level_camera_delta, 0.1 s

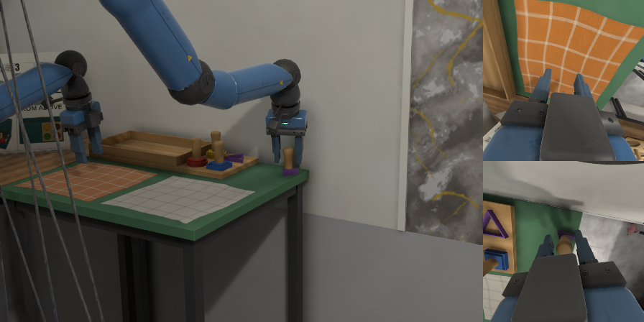R 106 516 1871, 5 97 25, 98 0 -21, 44. L -383 487 1833, 9 98 15, -53 17 -83, 47. Base. Camera 1360, -1 27 96, 100 2 0

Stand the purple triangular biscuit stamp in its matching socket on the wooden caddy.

R500500500501500499468 L500500500 B500500500
